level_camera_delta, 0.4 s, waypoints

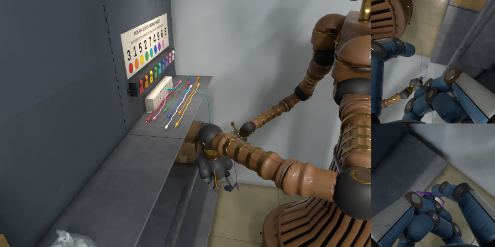R 263 1095 1634, -31 80 51, 86 47 -21, 0, tips 0 27 138, 9 0 178, 0 -24 95, -10 0 177. L 82 713 840, 9 92 38, -69 34 -64, 0, tips 0 -27 137, 54 0 179, 0 22 92, -55 0 179. Base. Camera 1641, -2 48 88, 100 5 0

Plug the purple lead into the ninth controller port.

R500496500t500508485i494500497m500500510r506500497 L500496499t500493485i500500500m500499510r500500500 B500500500
